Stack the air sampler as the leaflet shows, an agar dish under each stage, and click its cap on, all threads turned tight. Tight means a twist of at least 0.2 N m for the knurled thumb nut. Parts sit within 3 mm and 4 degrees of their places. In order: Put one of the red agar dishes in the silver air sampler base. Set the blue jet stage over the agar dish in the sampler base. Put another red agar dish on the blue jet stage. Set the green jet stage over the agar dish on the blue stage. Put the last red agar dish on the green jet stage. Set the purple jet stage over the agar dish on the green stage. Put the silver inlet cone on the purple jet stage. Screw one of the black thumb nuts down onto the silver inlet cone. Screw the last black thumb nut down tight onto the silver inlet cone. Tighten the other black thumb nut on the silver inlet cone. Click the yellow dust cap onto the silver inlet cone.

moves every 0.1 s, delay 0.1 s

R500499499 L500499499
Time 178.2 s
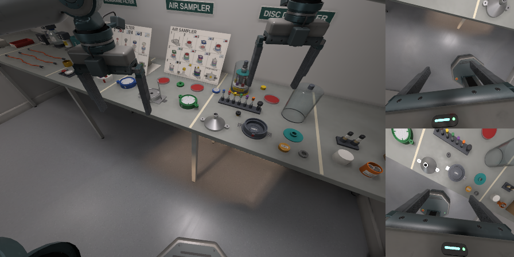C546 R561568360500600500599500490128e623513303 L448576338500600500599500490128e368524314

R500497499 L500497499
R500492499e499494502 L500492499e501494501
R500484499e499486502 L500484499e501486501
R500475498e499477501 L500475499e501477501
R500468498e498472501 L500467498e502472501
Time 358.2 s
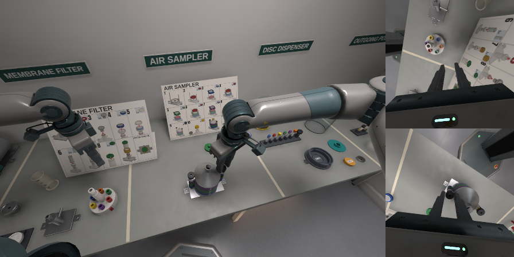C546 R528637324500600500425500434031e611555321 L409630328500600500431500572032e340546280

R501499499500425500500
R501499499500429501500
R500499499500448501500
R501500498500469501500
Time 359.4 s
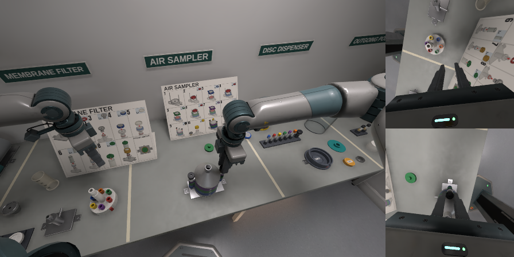C546 R528637324500600500521500402025e611553321 L409630328500600500431500572032e340546280

hold
R501499499500502500500
R501499499500511500500
R501499499500521500500e500499500
R500499499500530500500
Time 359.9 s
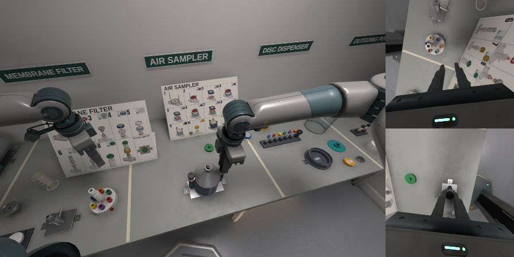C546 R528637324500600499517499401025e611553321 L409630328500600500431500572032e340546280

R500499499500535500500
R500499499501538500500
R501499499501536500500
R501500499500527500500
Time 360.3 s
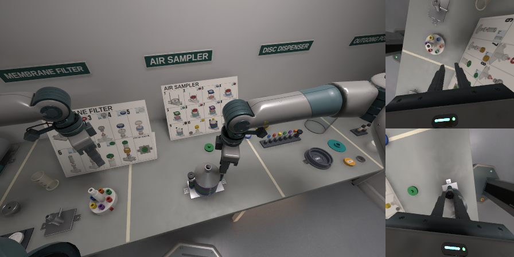C546 R528637324500600500482500402025e611553321 L409630328500600500431500572032e340546280

R501500499500516500500
hold
hold
hold
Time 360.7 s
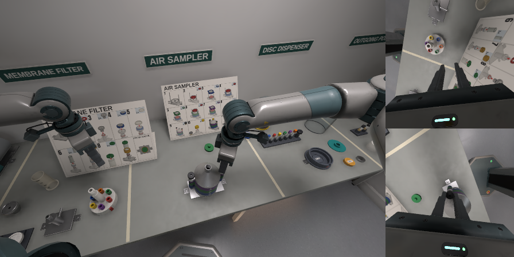C546 R528637324500600500465500407025e611554321 L409630328500600500431500572032e340546280

hold
R501500499500501500510
R501500499500500500507
hold
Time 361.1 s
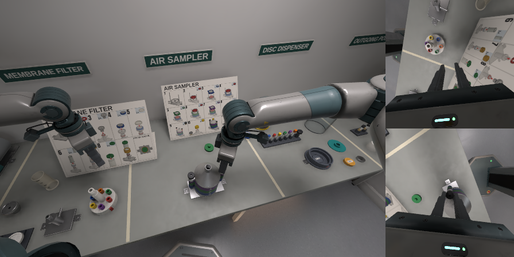C546 R528637324500600500464500407034e611554321 L409630328500600500431500572032e340546280

hold
R501497499
R500489499500499500500
R499479498500496500500
R491467496500486500500e491476504
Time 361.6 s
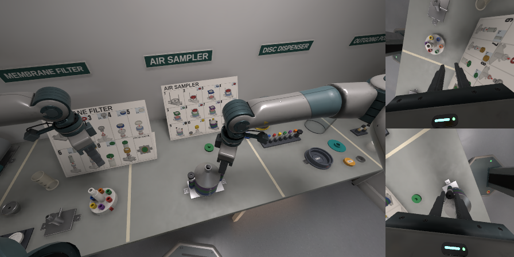C546 R528636324500600500464500407031e611554321 L409630328500600500431500572032e340546280

R481460493500476500500e482470508
R465461490500465500500e467470515
R451468486500459500500
R440480484500456500500
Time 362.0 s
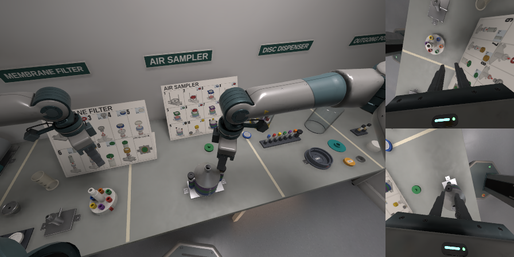C546 R523626323500600500483500401031e607546323 L408630328500600500431500572032e340546280

R437493483500456500500
R445510484500458500500
R456525487500461501500
R471533491500467501500
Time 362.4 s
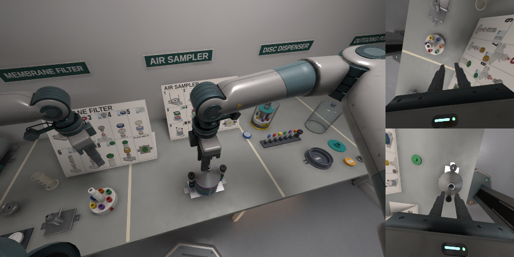C546 R505622319501600500529500404031e588543330 L409630328500600500431500572032e341546280

R484534494500473501500
R493528496500481501500
R497522498500488501500
R499516498
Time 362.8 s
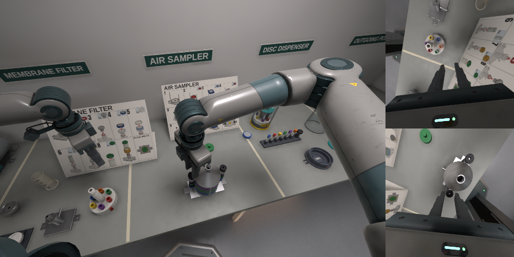C546 R498631317500600500556499417031e580551333 L409630327500600500431500572032e341546280

R500513498
R501508499
hold
hold
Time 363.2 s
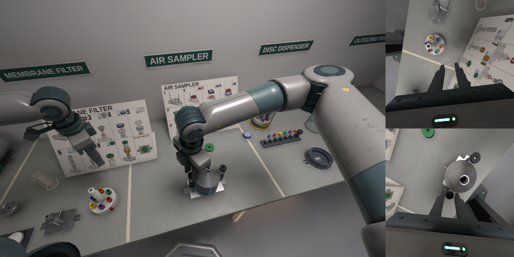C546 R497637316500600499562500422031e579555333 L409630328500600500431500572032e341546280

hold
hold
R501499498500500500481
hold
hold
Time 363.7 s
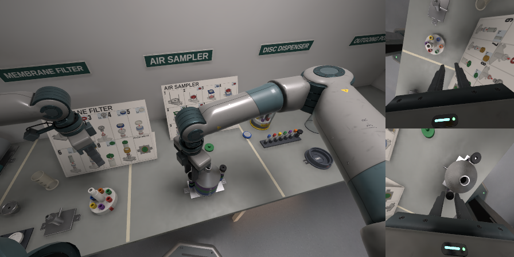C546 R497637317500600499562500421025e579555333 L409630328500600500431500572032e341546280

hold
R500499499500511500500e498498501
R500499499500531500500
R500499499500550500500
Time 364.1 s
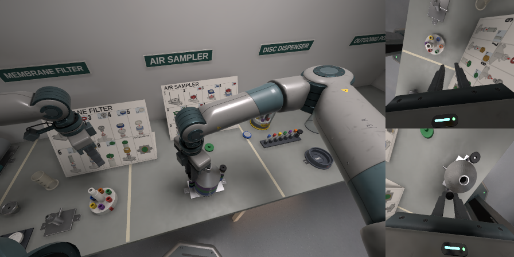C546 R497637316500600499558500419024e579555333 L409630327500600500431500572032e341546280

R500499499500562500500
R500499499500567500500
R500499499500570500500e501506500
R500499499500571500500
